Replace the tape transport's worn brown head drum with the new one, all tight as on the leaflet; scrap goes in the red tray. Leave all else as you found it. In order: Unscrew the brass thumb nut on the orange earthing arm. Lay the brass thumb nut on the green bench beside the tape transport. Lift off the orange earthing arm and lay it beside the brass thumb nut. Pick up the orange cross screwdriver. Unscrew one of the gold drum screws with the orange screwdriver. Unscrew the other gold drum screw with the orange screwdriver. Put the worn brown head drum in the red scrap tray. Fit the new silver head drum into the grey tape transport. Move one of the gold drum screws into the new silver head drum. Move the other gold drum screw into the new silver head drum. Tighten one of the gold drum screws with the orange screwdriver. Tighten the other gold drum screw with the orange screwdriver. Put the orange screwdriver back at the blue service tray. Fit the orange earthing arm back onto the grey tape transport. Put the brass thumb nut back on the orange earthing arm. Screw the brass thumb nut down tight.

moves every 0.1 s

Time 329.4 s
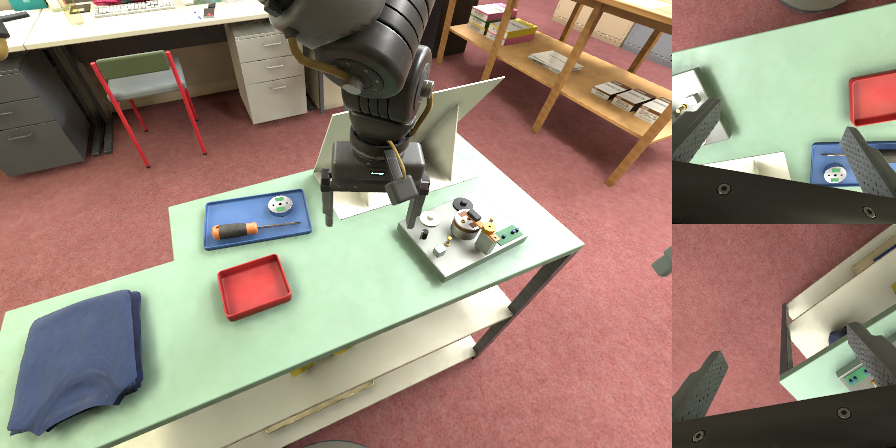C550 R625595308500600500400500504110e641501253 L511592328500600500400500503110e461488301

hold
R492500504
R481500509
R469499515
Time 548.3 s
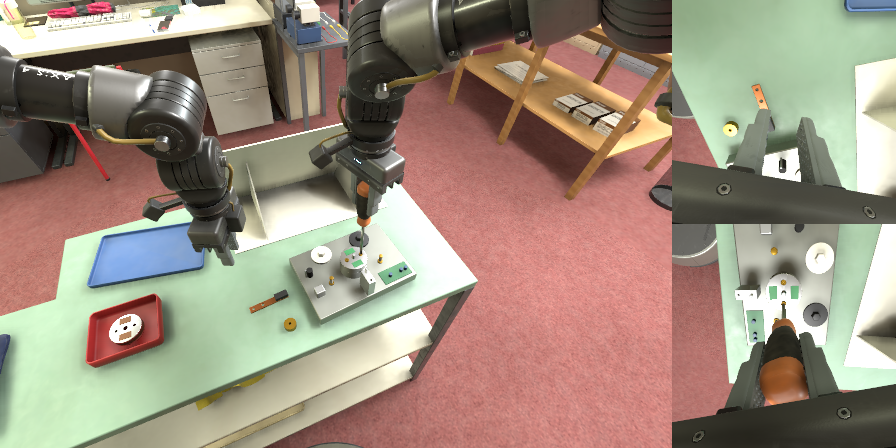C550 R511607351501600500444500583029e557509315 L448626337500600500503500600026e397530320

R501501500500557501500
R501501500500557501500
R500501500500557501500
R500501500500557500500
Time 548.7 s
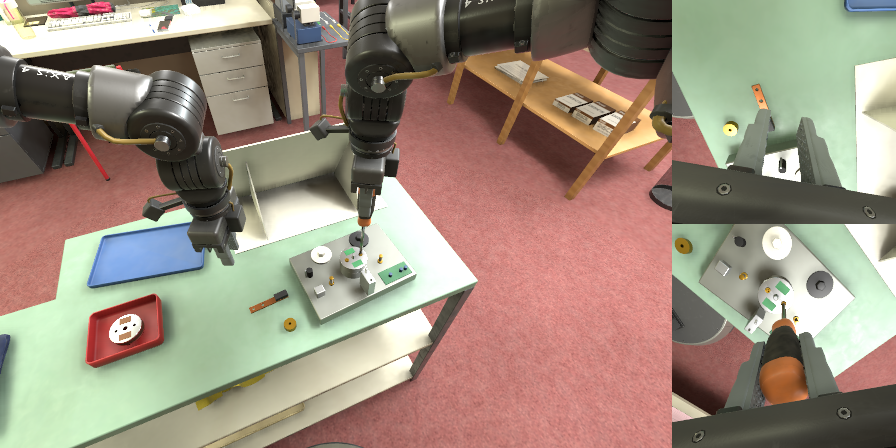C550 R512607351500600500526500597029e560515318 L448626337500600500503500600026e396530320

R500501500500557500500
R501502500500557501500e505510504
R501502500500557501500e503505502
R500502500500557500500e500501500
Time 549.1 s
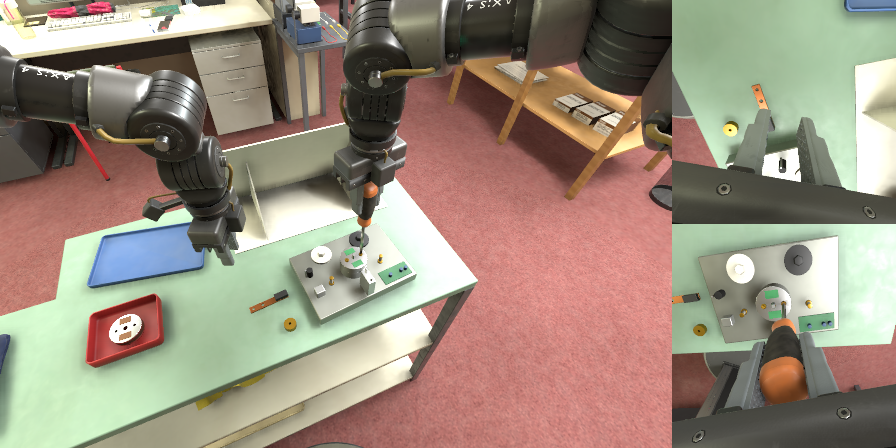C550 R512607351500600500590500545029e562518319 L448625337500600500503500600026e396530320

R500501500500557500500e499500500
R500502500500557500500e500502501
R500502500500557500500e501503501
R500501500500556500500e499500500
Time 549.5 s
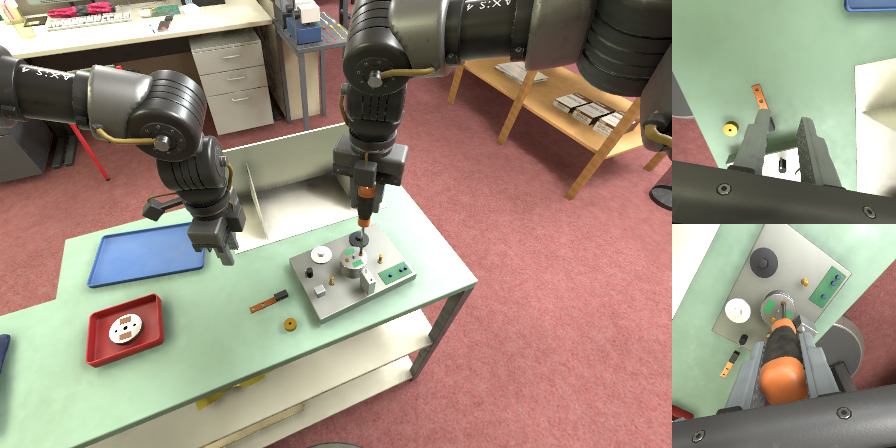C550 R512607351500600500592500461029e562519319 L448625337500600500503500600026e397530320

R500501500500556500500e500500500
R500502500500556500500e499500500
R500502500500555500500
R500502500500556500500e500502501
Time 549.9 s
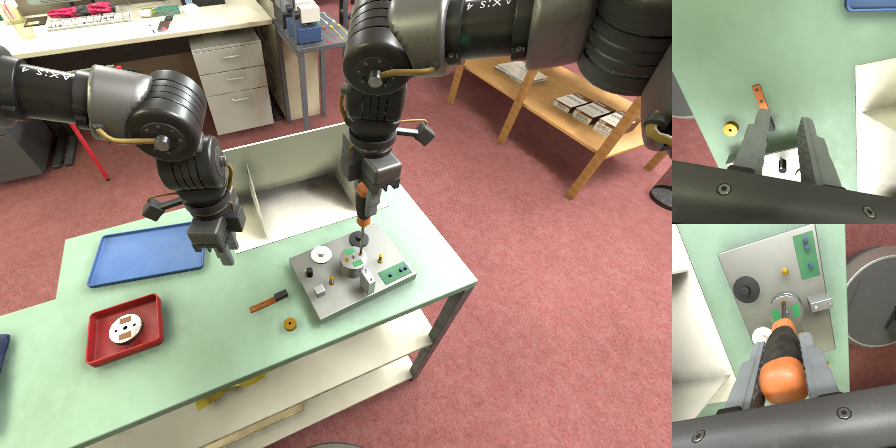C550 R512606351500600500533500405029e562519320 L448625337500600500503500600026e397529320

R500502500500554500500
R500502500500533500500
hold
hold
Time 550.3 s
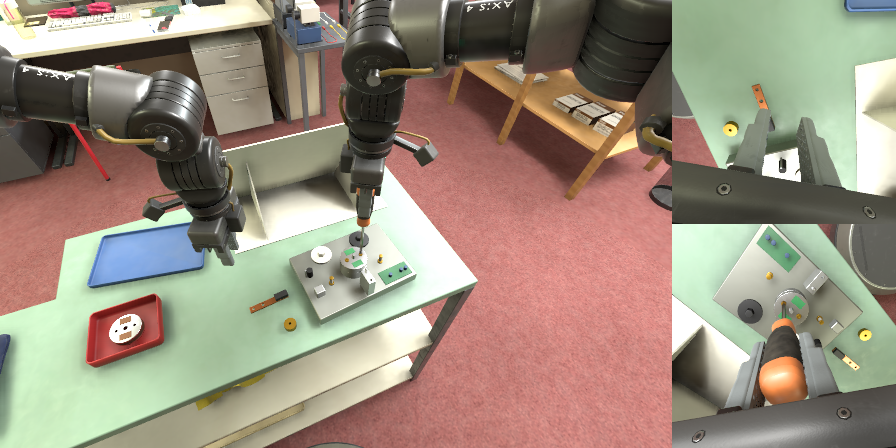C550 R512607351500600500483500401029e562520320 L448626337500600500503500600026e397530320

R500502500500502500500
hold
hold
R500501500500495500500
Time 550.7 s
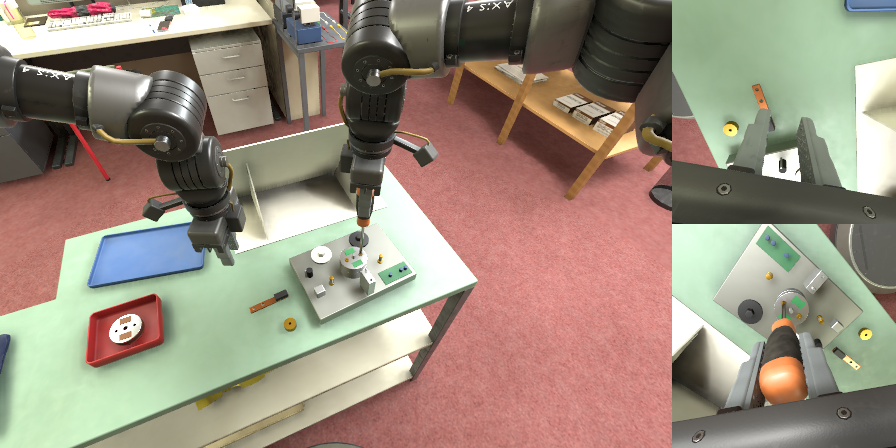C550 R512607351500600500483500402029e562520320 L448626337500600500503500600026e397530320

R500498500500487501500e501494498 L502499500500500499500
R498487497501480505500 L510493496500500494500
R495475493502474510500 L519485491500500488500
R491475482505464516500 L528477485500500482500
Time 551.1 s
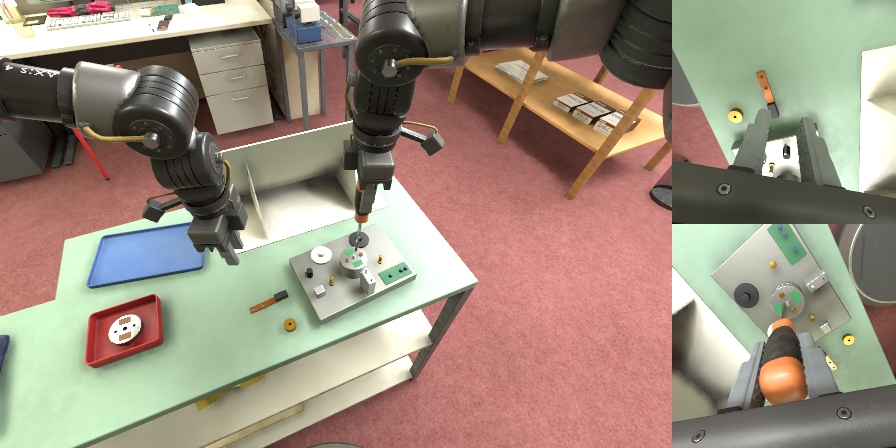C550 R511602349493600501511502401029e568516318 L453622335509600500503500600026e393529317

R487481471509455521500e552494491 L535472482499500478500
R485487466513451522500 L539469482499501475500
R484491465517452522500 L540468482499501473500e473510484
R483494464521453522500 L540469482498500473500
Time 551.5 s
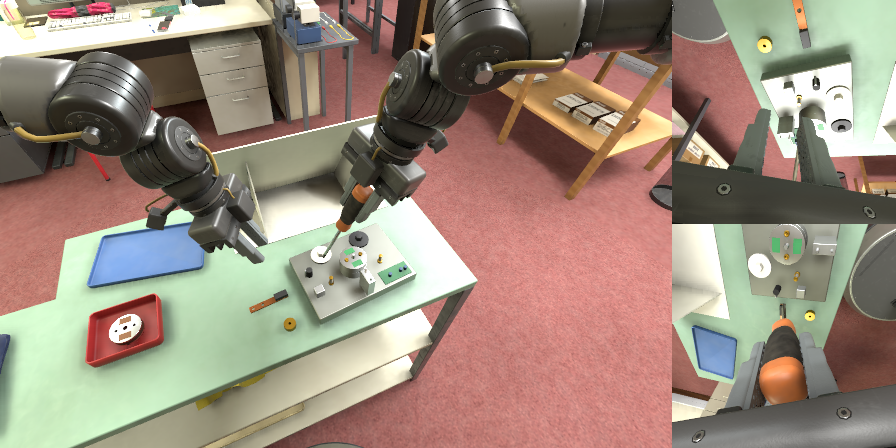C550 R504595336461592503567531433029e589516315 L469609328543590499504499600026e381532312

R484495464524456522500 L540472483498500475500
R487495469523464519500 L537484486499500479500
R491496477520473515500 L532496491499500484500
R495499487512485509500 L524506496499500491500
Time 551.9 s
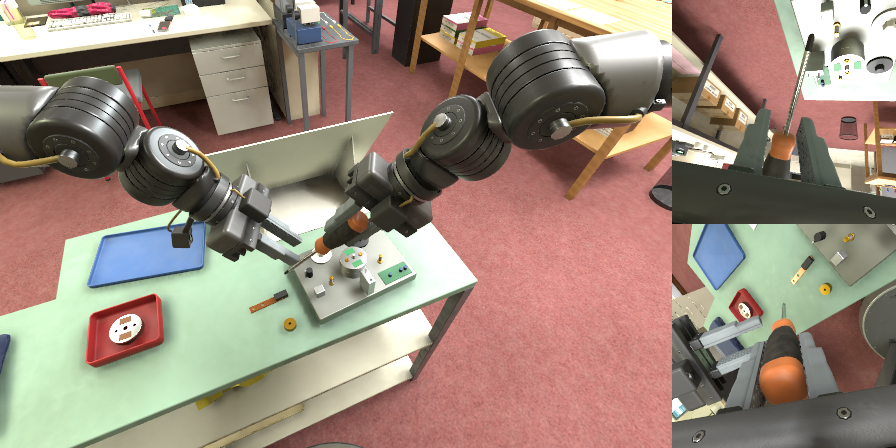C550 R498593323435576503576565492029e604526312 L484602322568573497504500600026e377541310

R498500496504495503500 L515511499
R499500499 L508509499500500499500
L504504499500500499474
hold
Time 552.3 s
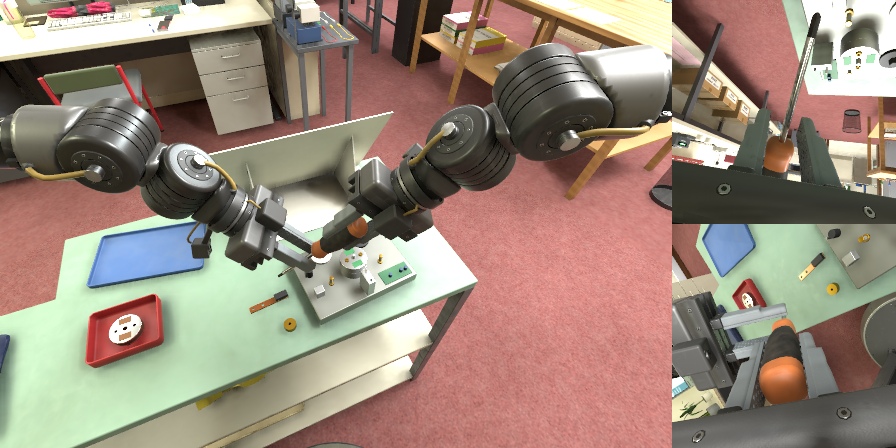C550 R498593321433574503574567497029e605527312 L489606321571571497504501600026e380545313

hold
hold
hold
hold
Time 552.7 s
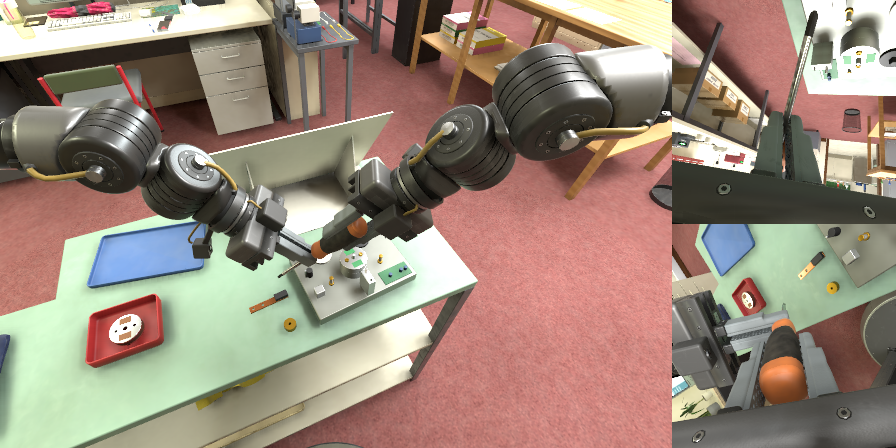C550 R498593321433574502574567497029e605527312 L489606322571571497504500600005e380545313

hold
L500500499500500500500
hold
L500500500
hold
R500500500500500500521
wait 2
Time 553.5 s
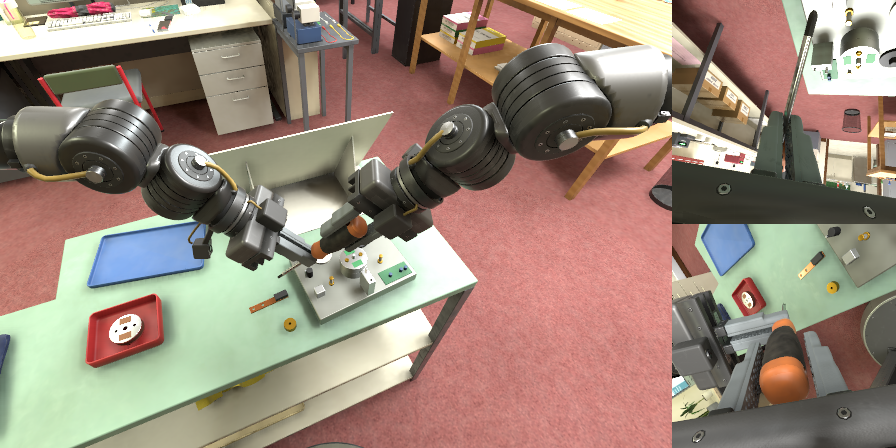C550 R498593321433574502574567497045e605528312 L489606322571571497504500600005e380545313

hold
hold
hold
R502497500
R514484499e513487489
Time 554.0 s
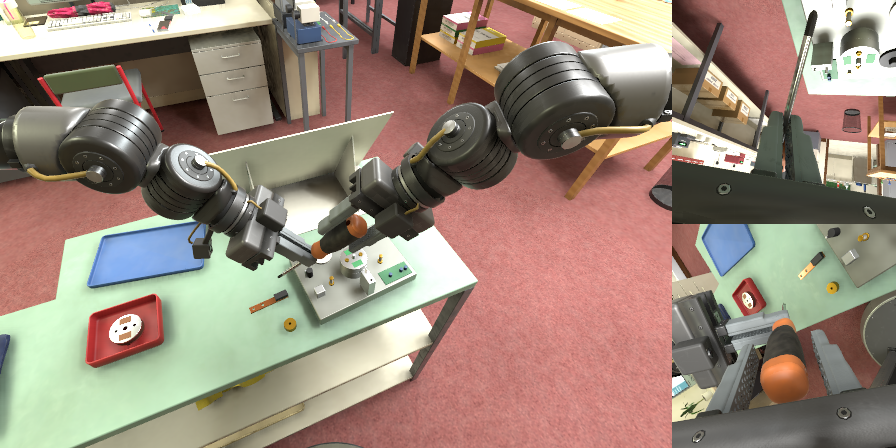C550 R499592321433574502574567497050e605527312 L489606322571571497504500600005e380545313

R528472500500500499500e524479479
R544471506500500493500e527473473
R555479514500500487500e521471473 L498500499502501501500
R560490522499500483500e513473478 L485504501509509503500e493493494
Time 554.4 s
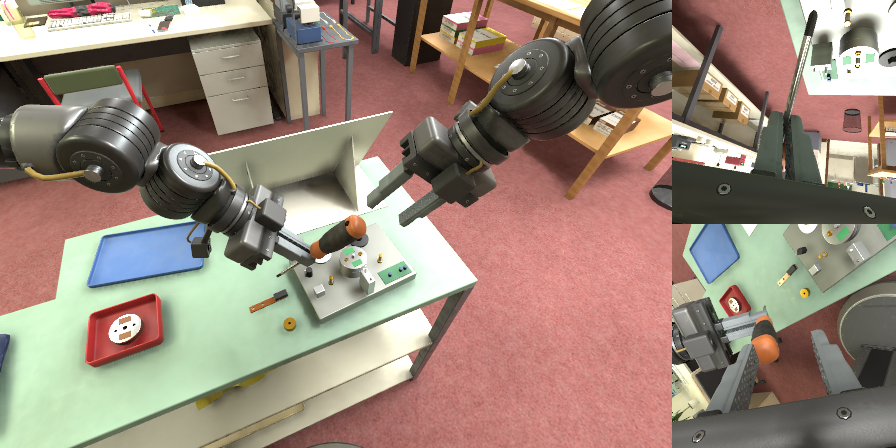C550 R519581326443582503582557497050e615516301 L488606322570572498506497600005e379545313

R562499527499500480500e504477485 L469511503516518505500e485492489
R563503530499500479500e497478490 L454516504523526508500
R563503530499500479500e491479494 L444519505528533511500
R564503529499500480500e487481498 L439520504529539512500
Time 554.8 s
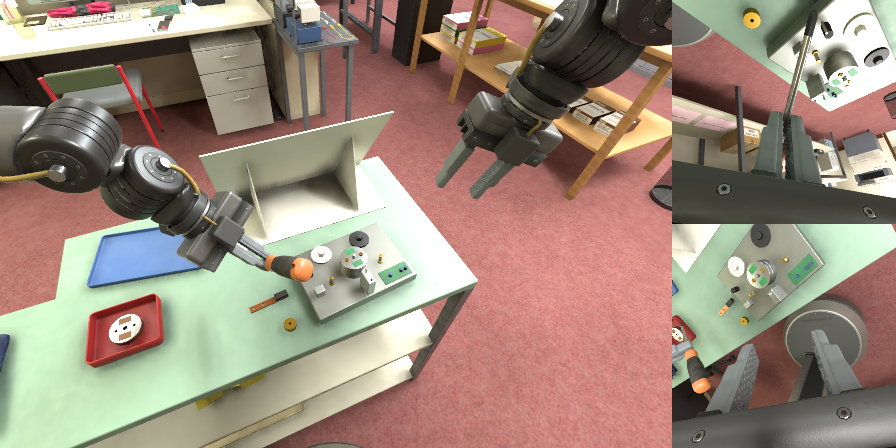C550 R547582338469595501595531496050e616507296 L467613323559581498549466580005e371541306

R563503528499500480500e483482501 L437521505528542513500
R556502526500500481500e480484504 L437522507526543513500
R548501523500500484500e481488505 L438522510523544513500
R538501517500500487500 L439521516521545513500
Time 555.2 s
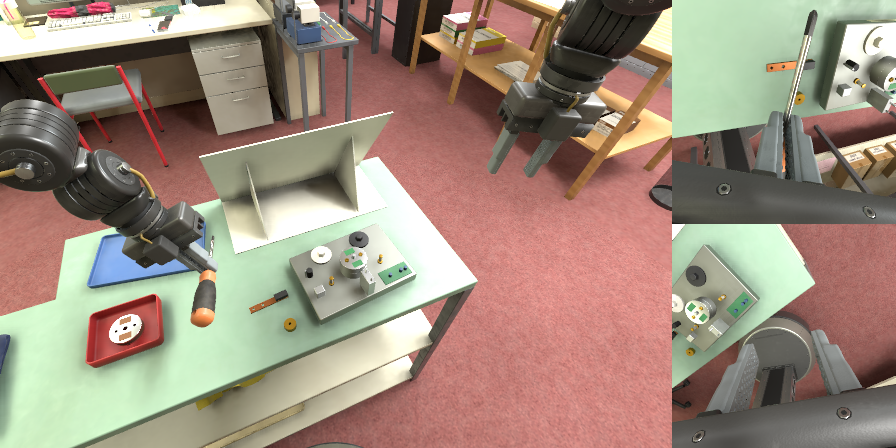C550 R570583349493600500600507496050e609501297 L440623327541591498590460516005e363539297

R528501512500500490500 L440521522520546513500
R515501507 L443521527517547513500
R505500503 L444521532515549514500e509494509
R501500501500500499500 L447520534512548514500e512495513
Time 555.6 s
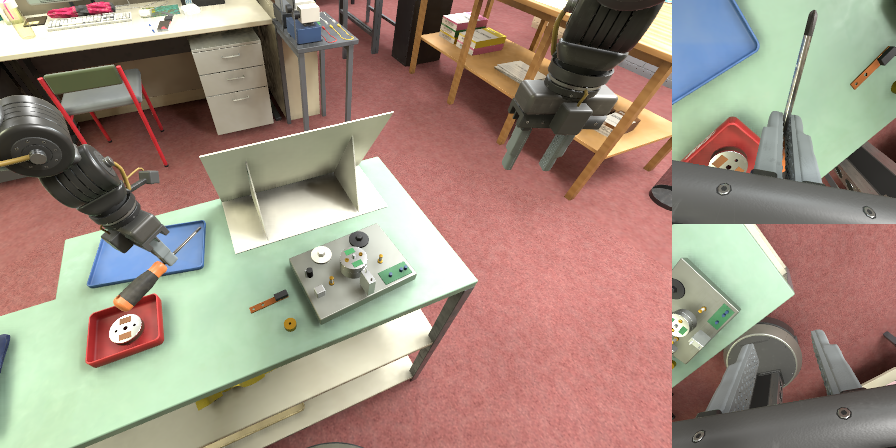C550 R575583351499600500600501496050e606500298 L415632340521598499580482443005e363538297

L448518533509546513500e514503515
L454517530506542512500e512507514
L461516526505537511500e513510514
R500500499 L471513520503529509500e510509511
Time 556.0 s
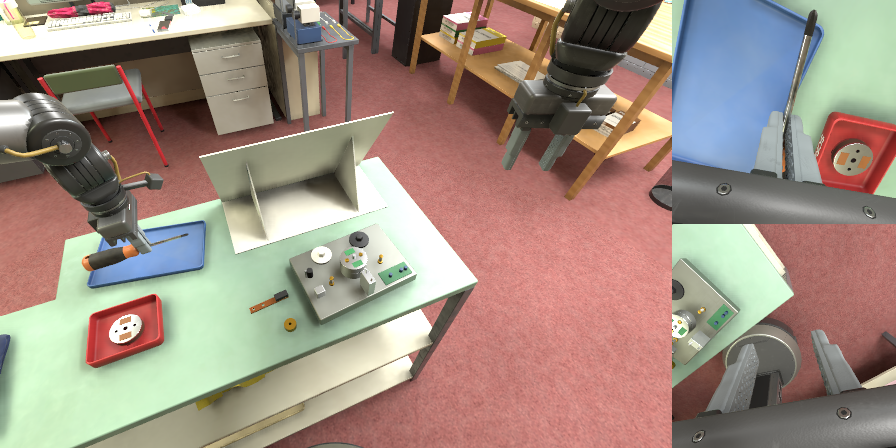C550 R575583351500600500600500496050e606500298 L396639352504600499534498406005e368540303

L480511513501520506500e506509507
L491507508501511503500e505508505
L497505502e502507502
L500502500e498504499
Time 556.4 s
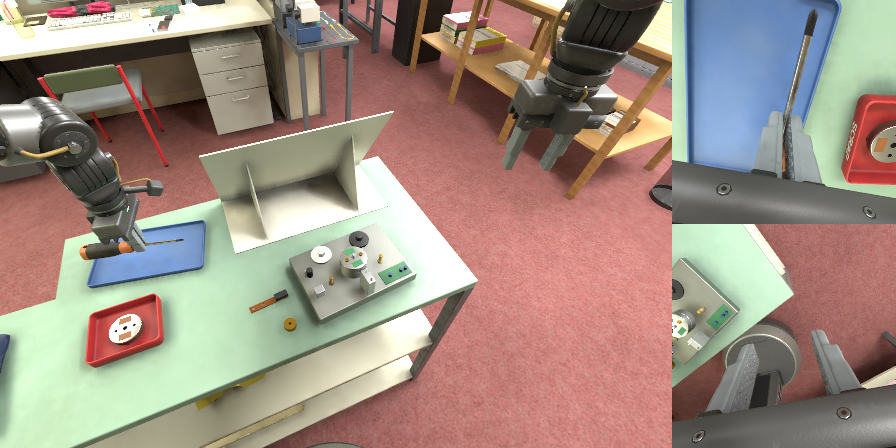C550 R575583351500600500600500496050e606500298 L392643354500600500521500402005e370544305

hold
hold
hold
hold
hold
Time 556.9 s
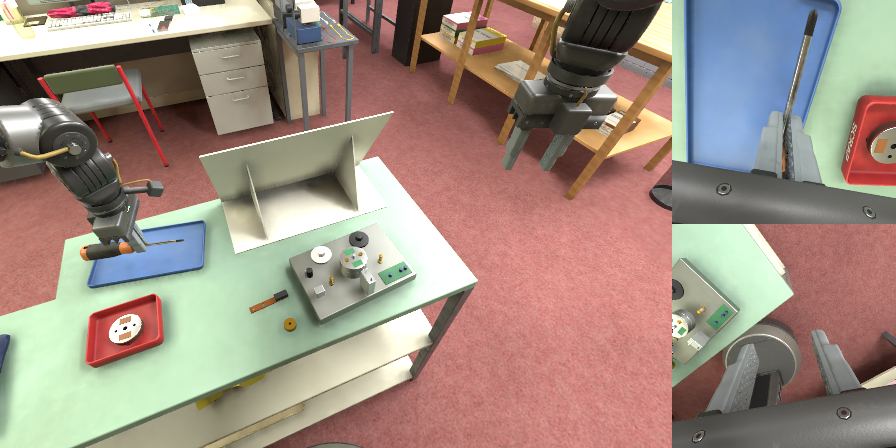C550 R575583351500600500600500496050e606500298 L392643354500600500521500402005e370544305

L500509500
L500519500
L500525500
L500527500
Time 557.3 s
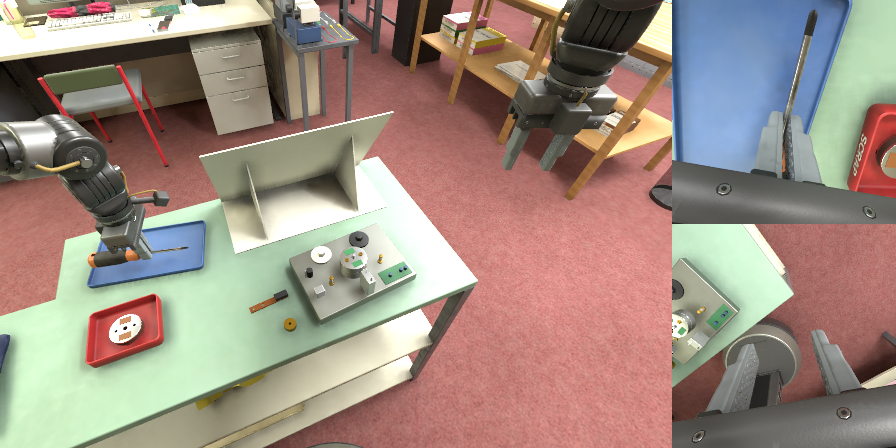C550 R575583351500600500600500496050e606500298 L392651355500600500521500402005e371549306

L500525500
L500519499
L500511500
L500505500
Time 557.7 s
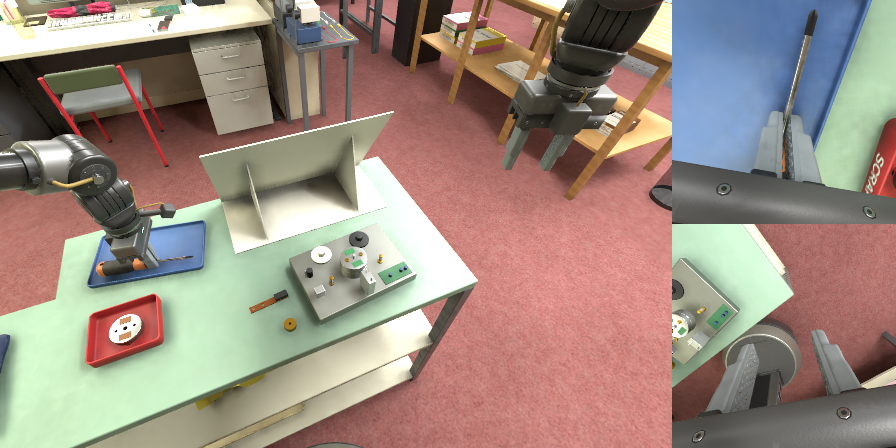C550 R575583351500600500600500496050e606500298 L392659355500600500521500402005e373554307

hold
hold
L500500500500500500519
hold
hold
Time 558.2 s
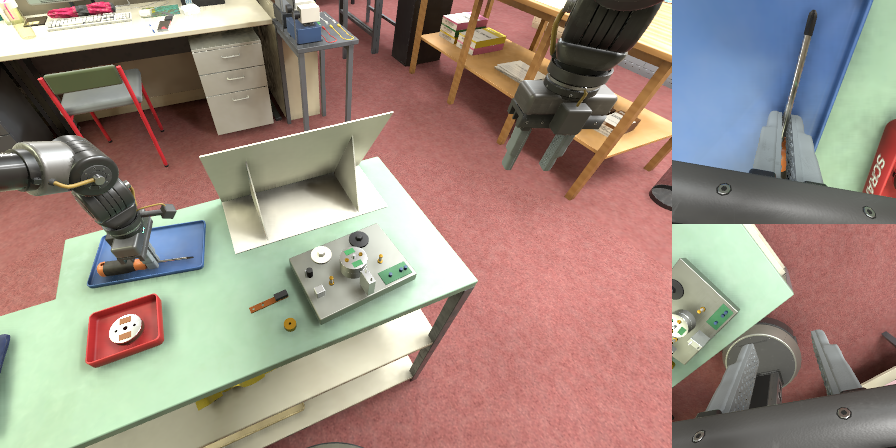C550 R575583351500600500600500496050e606500298 L392659355500600500521500402013e373554308

hold
L500497499
L500485499
L503472498
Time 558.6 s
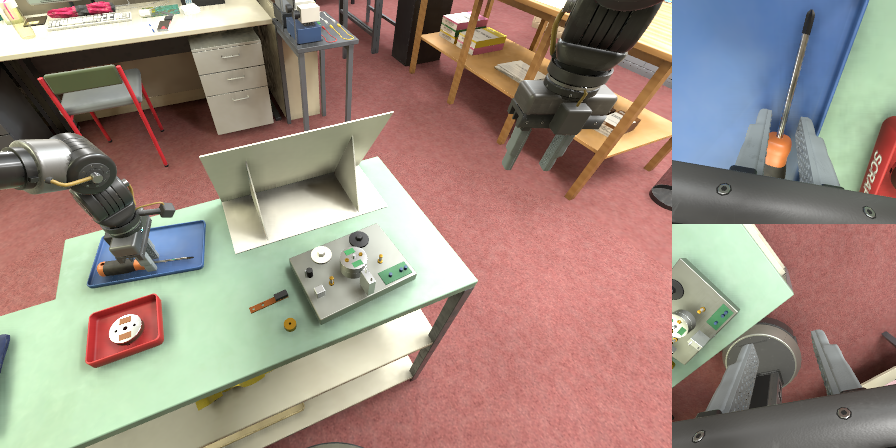C550 R575583351500600500600500496050e606500298 L392656354500600500521500402024e372553307

L517471487500498500500
L533479476500496501500
L545490470500495500500
L552499469499494500506e510498509
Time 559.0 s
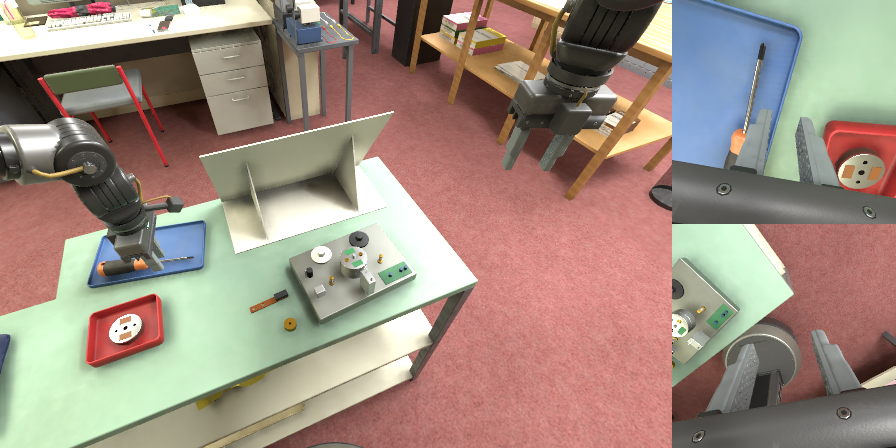C550 R575583351500600500600500496050e606500298 L405647346500600501526501403024e370548305

L556504475499494500500
L560504482500494500500
L562504487499494500500
L563504491499494499500
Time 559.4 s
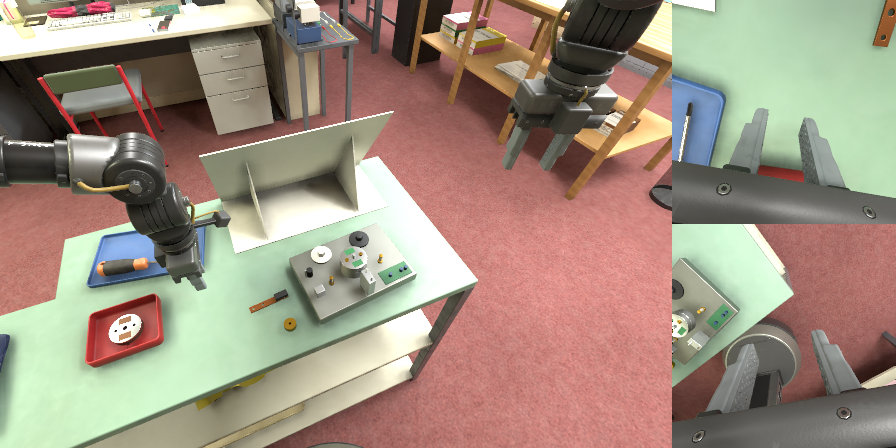C550 R575583351500600500600500496050e606500298 L430648337499600500535500406030e383549315

L561504494500494499500
L559504495500495500500e550505523
L553503495500496500500
L545503496500496500500
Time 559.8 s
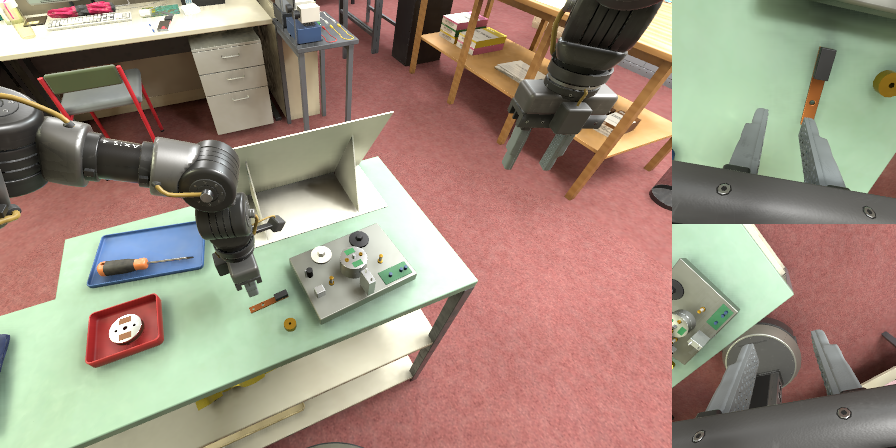C550 R575583351500600500600500496050e606500298 L456650335500600500542500409030e404553325

L535502497500496500500
L524502498
L513503499500499499500
L504503500
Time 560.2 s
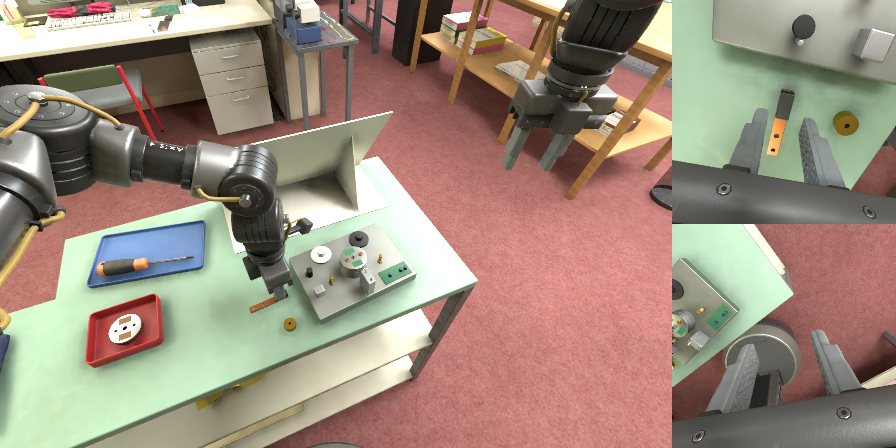C550 R575583351500600500600500496050e606500298 L467651334500600500546500411030e414555327

L500502500
hold
hold
hold
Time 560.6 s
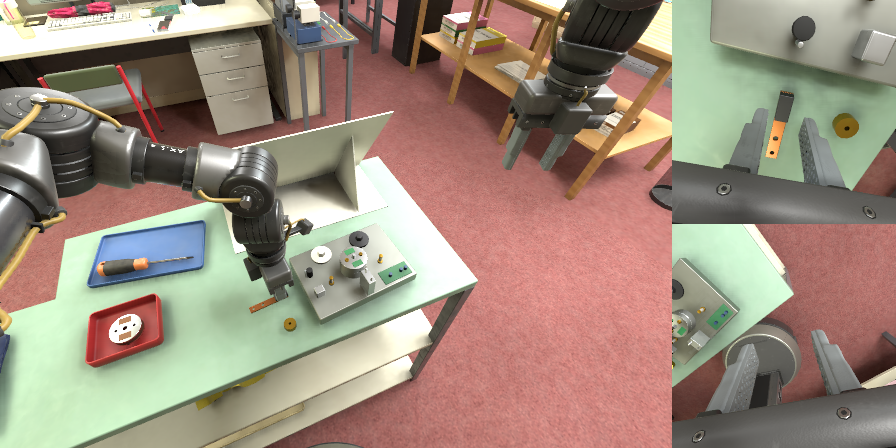C550 R575583351500600500600500496050e606500298 L467652334500600500546500411030e414555327

L500507500
L499515500
L499517500
L500515500
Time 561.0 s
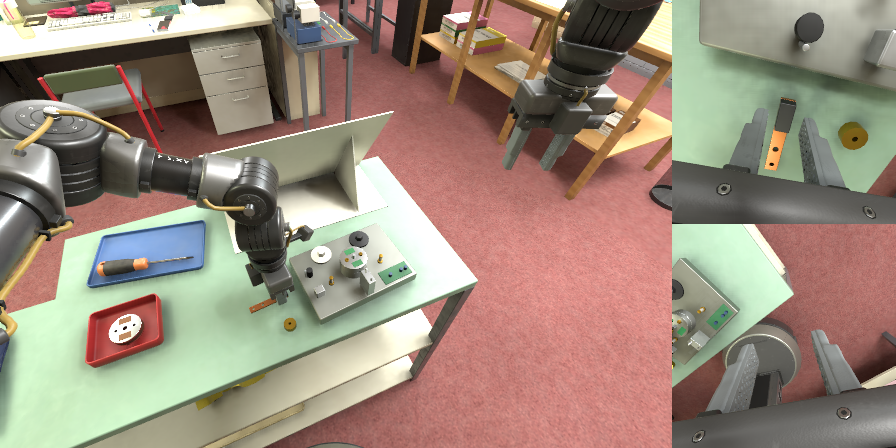C550 R575583351500600500600500496050e606500298 L467658334500600500546500411030e414559327

L500510500
L500505500500499500470
hold
hold
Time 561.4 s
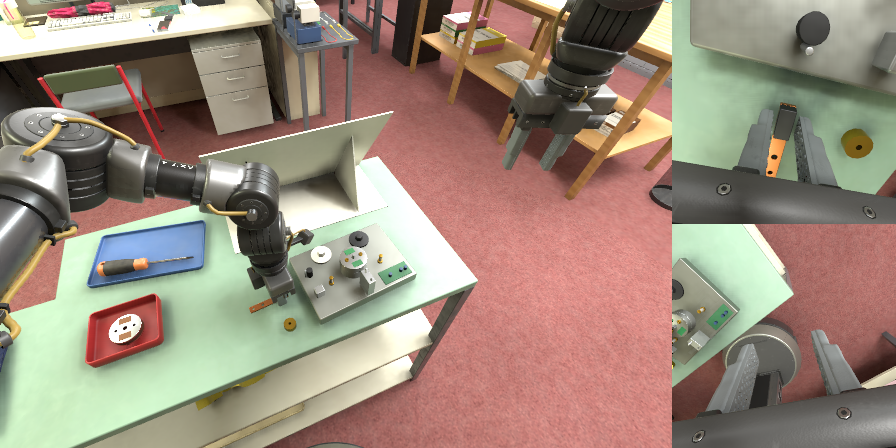C550 R575583351500600500600500496050e606500298 L467660334500600500547500412015e415561327

hold
hold
hold
L500498500501499500500
L500485500501493500500
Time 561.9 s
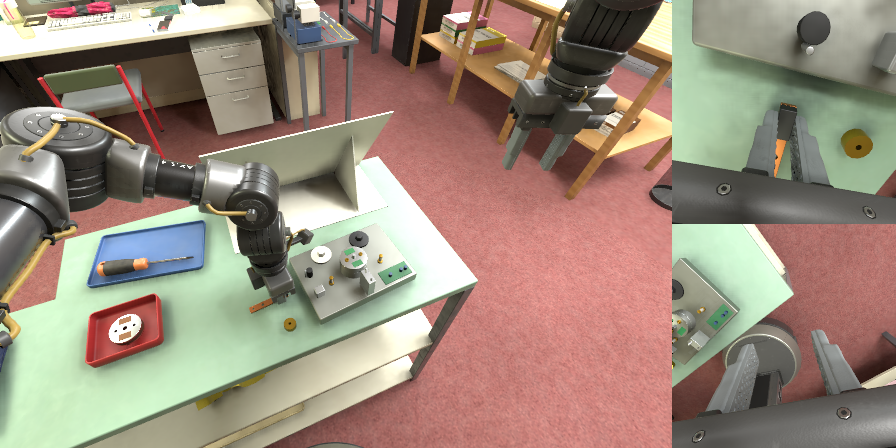C550 R575583351500600500600500496050e606500298 L467659334500600500548500413013e415561327

L502470500500484500500
L510456503499471500500e505469503
Re500500500 L520451506499461500500e518459504
L536457510500455501500e535458505
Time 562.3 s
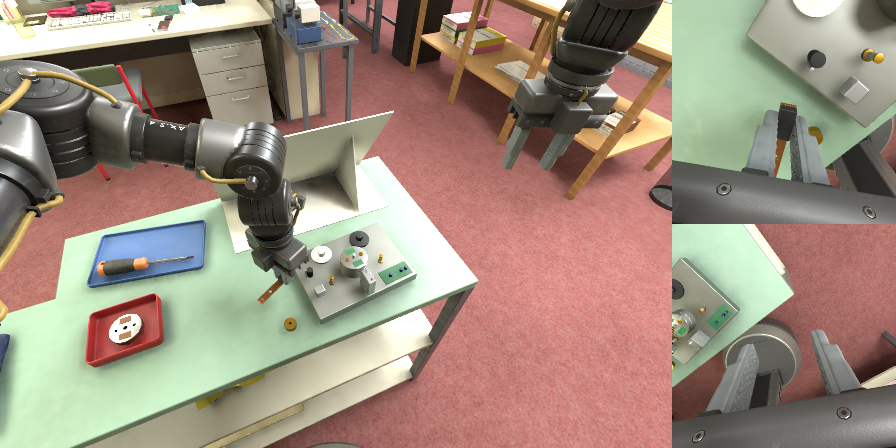C550 R575583351500600500600500496050e606500298 L474640336500600500583500445013e417549328

L549469514500453501500e549471504
L556478517500453500500e556479501
L555485517500455500500e556488498
L550491515500459500500e554494495
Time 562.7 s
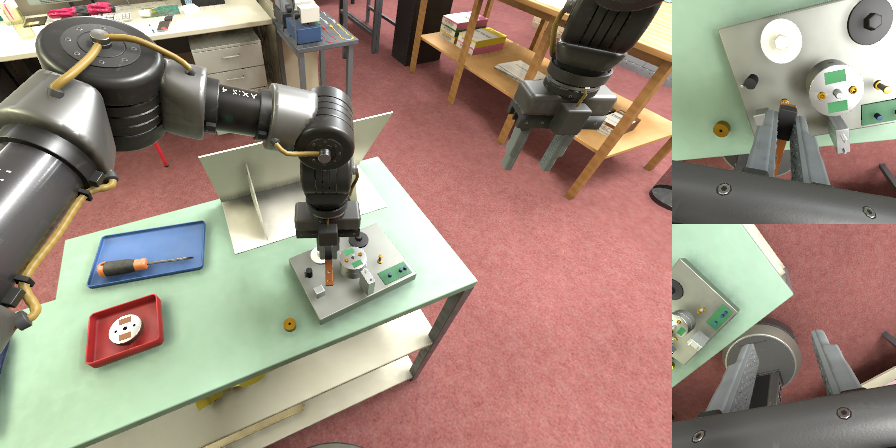C550 R575584351500600500600500496050e606500298 L497632343500600499599501512013e440539328

L542497513501466500500e545501494
L529506509501474500500e529510496
L516513505500482499500e516513498
L506512502500491499500e508511499
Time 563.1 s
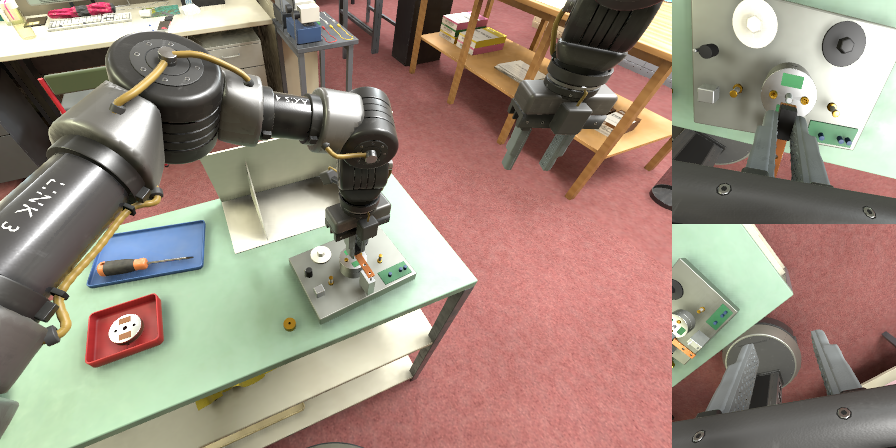C550 R575583351500600500600500496050e605500298 L508635346500600499589500545013e455542327

L501507501
hold
hold
hold
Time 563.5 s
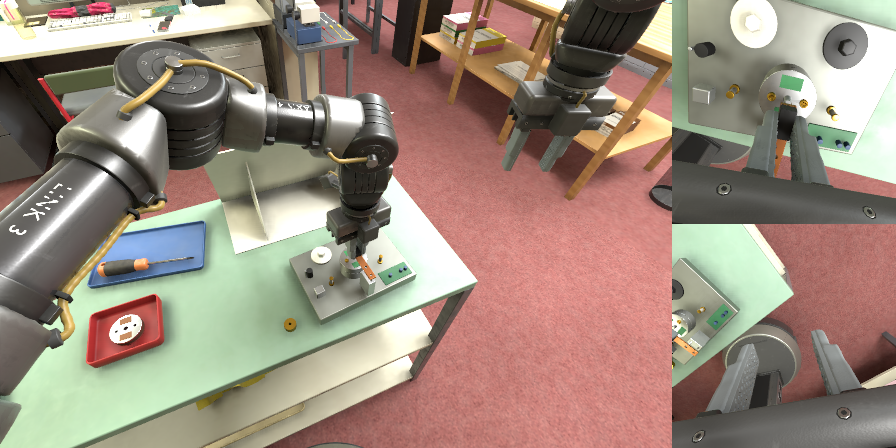C550 R575584351500600500600500496050e606500298 L509636346500600500589500546013e455544327

hold
L500500500
L500501500
L500505500
L500508500
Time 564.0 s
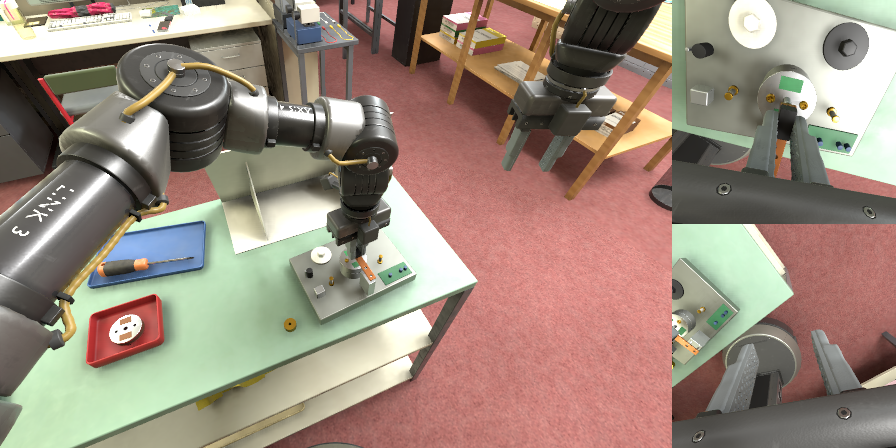C550 R575584351500600500600500496050e606500298 L509638347500600500589500546013e456544327

L500508500
L500507500
L500506500
hold
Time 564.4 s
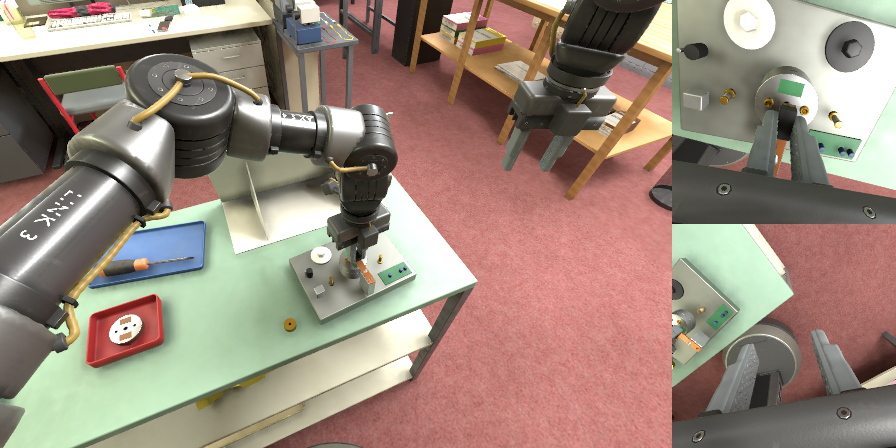C550 R575584351500600500600500496050e606500298 L509641347500600500589500546013e456547327

L499501500
hold
hold
L500501500500500501515
hold
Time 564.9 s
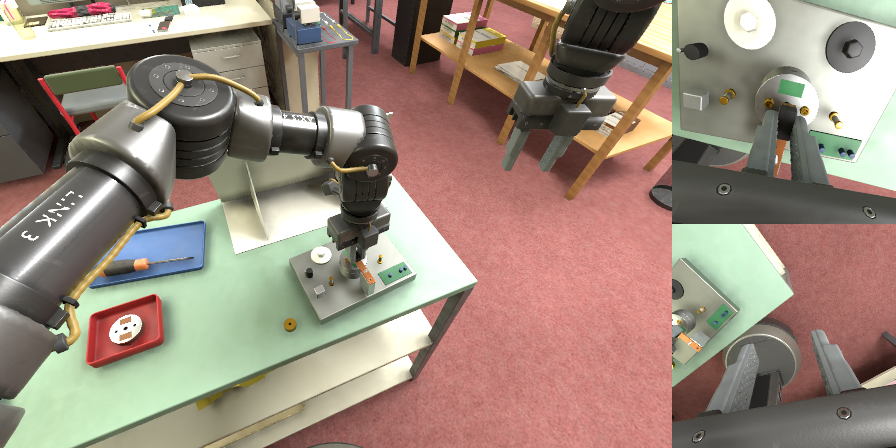C550 R575584351500600500600500496050e606500298 L509641347500600500589500546014e457547327

hold
hold
hold
hold
L498492499500499500500
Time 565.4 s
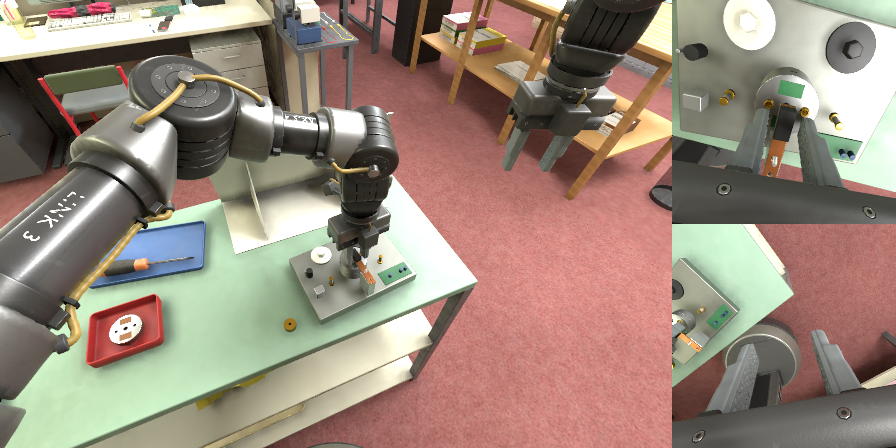C550 R575584351500600500600500496050e606500298 L509641347500600500589501546028e457547326

L497480498500497500500
L488478490500493499500
L473489477500489500500e466483505
L461502468500485500510e459490505
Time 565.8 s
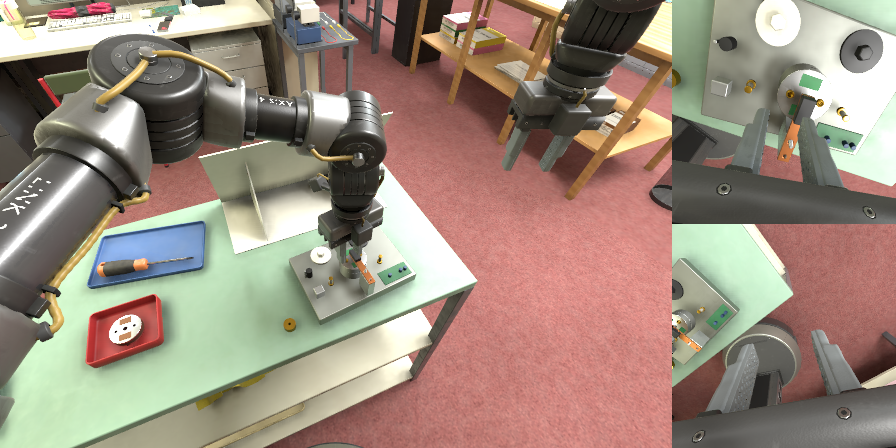C550 R575584351500600500600500496050e606500298 L503634342500600500584500555028e448541328

L456510463500483500500
L458515464499483500500
L460520466499484500500
L465523470500485500500
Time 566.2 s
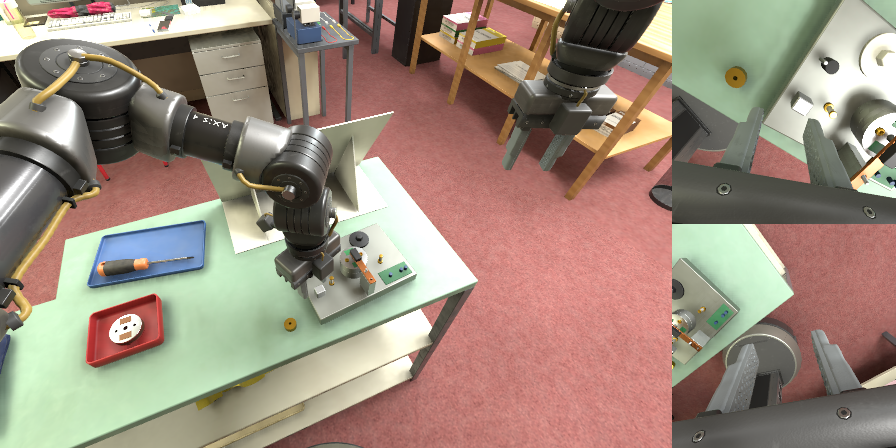C550 R575583351500600500600500496050e606500298 L485640326500600500567499574038e430545329

L472526476500487500500
L480525483499490501500
L487521489499492501500
L493516494500495500500
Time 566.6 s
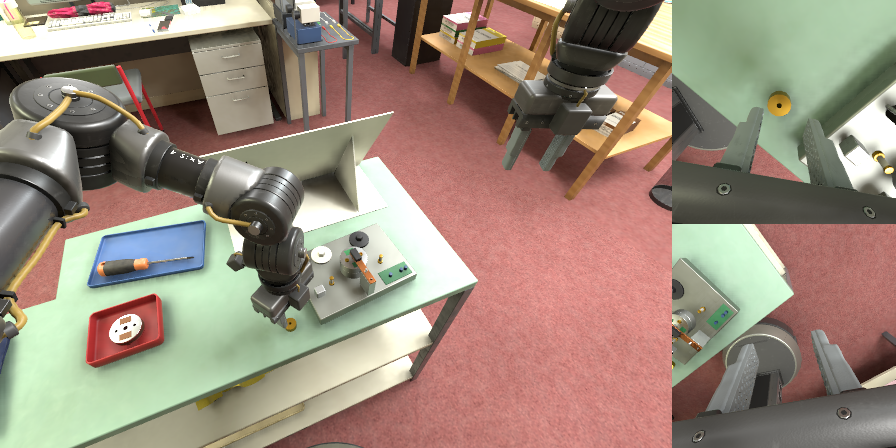C550 R575583351500600500600500496050e606500298 L475650318500600500554500584038e422554329

L497510497500498500500
L499504499
hold
hold
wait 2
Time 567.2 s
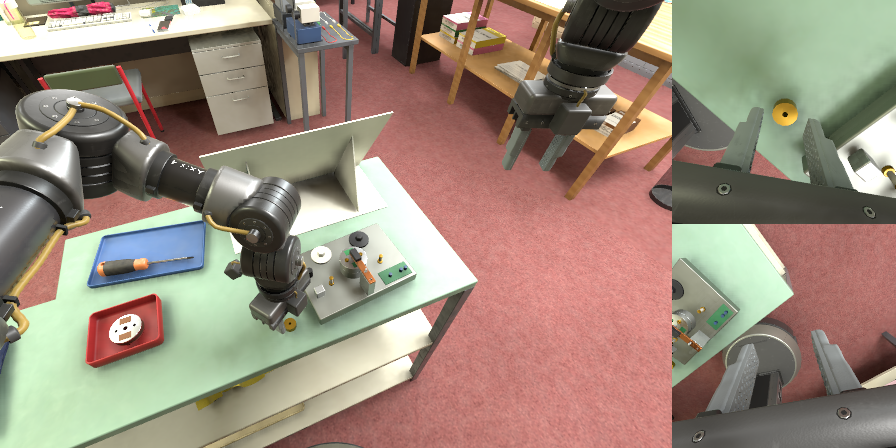C550 R575583351500600500600500496050e606500298 L474653318500600500552500585038e421557329

L500507500e502503500
L500513500e502506500
L500514500
L500512500
